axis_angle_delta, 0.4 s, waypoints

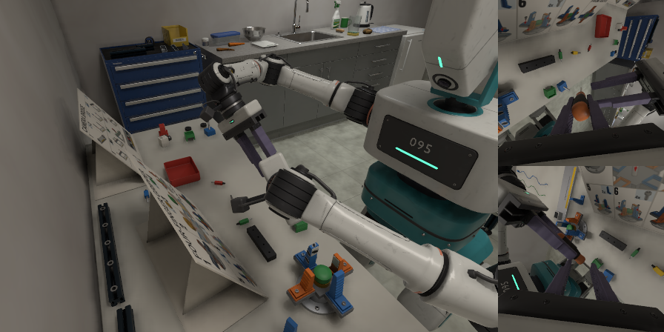R 400 -205 228, -27 56 -78, 24 -74 -62, 46. L 410 -151 218, -44 -68 -59, 9 -69 72, 31. Base. Camera 726 263 636, -40 -71 -57, -86 50 -2

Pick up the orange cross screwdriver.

right position: -0.2 -0.5 0.2; rotation: -0.93 -0.33 -0.17 1.8; gripper: 4.6
left position: -0.1 0.2 0.1; rotation: 0.25 -0.96 -0.13 1.1; gripper: 0.0
base: 0.0 0.0 0.0
